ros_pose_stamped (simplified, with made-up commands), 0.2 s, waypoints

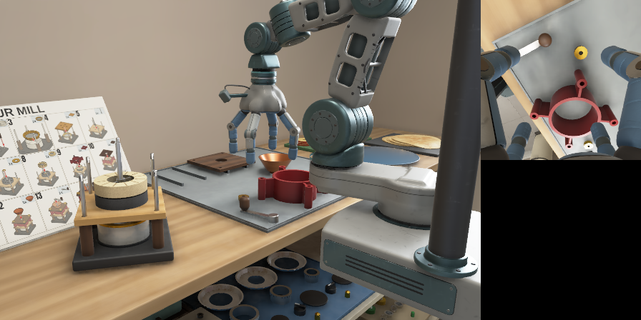R 420 50 150, 0 0 -100, 37 -93 0, 132, tips 0 -76 157, 75 0 157, 0 75 157, -75 0 157. Base. Camera -265 817 397, 68 -69 -26, -71 -70 0
pose: {position: {x: 0.4204, y: 0.0495, z: 0.1497}, orientation: {x: -0.982, y: -0.188, z: -0.001, w: 0.002}}
gripper: {position: 0.1318}
thumb: {thumb_x: 0.0000, thumb_y: -0.0755, thumb_z: 0.1570}
index: {index_x: 0.0752, index_y: 0.0000, index_z: 0.1575}
middle: {middle_x: 0.0000, middle_y: 0.0753, middle_z: 0.1574}
ring: {ring_x: -0.0749, ring_y: 0.0000, ring_z: 0.1575}
base: {forward: 0.0000, left: 0.0000, turn_left: 0.000}

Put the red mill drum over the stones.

pose: {position: {x: 0.4131, y: -0.0034, z: 0.1356}, orientation: {x: -0.987, y: -0.162, z: 0.001, w: 0.001}}
gripper: {position: 0.1324}
thumb: {thumb_x: 0.0000, thumb_y: -0.0758, thumb_z: 0.1569}
index: {index_x: 0.0756, index_y: 0.0000, index_z: 0.1574}
middle: {middle_x: 0.0000, middle_y: 0.0757, middle_z: 0.1573}
ring: {ring_x: -0.0753, ring_y: 0.0000, ring_z: 0.1574}
